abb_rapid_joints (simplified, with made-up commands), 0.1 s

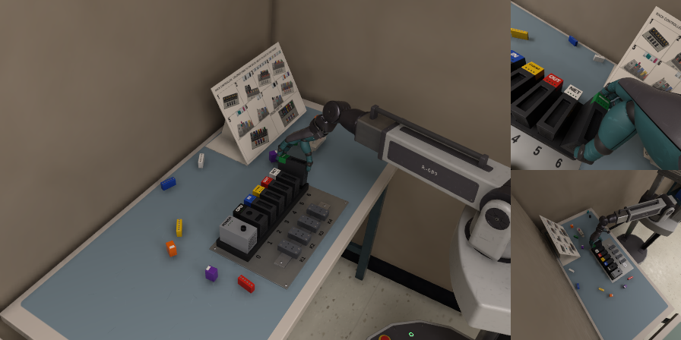R joints 34 86 71 23 -58 -20, 616 -282 104, 1 24 -97, 96 -29 -6, 91, tips 15 -4 123, 21 104 118, 4 101 123, -13 100 119, -28 98 100. Torso joints 698. Base. Camera 447 967 1142, 18 -74 -65, -97 -24 1
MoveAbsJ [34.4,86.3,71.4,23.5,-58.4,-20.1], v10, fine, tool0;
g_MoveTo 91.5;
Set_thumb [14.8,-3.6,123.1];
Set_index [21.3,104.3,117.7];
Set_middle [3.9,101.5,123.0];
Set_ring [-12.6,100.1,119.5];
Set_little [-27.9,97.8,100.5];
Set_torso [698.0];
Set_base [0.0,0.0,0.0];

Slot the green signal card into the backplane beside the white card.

MoveAbsJ [34.4,85.6,72.5,23.6,-57.7,-20.3], v60, fine, tool0;
g_MoveTo 76.8;
Set_thumb [17.1,38.4,119.1];
Set_index [20.4,85.4,121.4];
Set_middle [5.4,83.5,123.7];
Set_ring [-12.6,100.0,119.5];
Set_little [-28.0,97.9,100.3];
Set_base [0.1,-0.2,0.0];
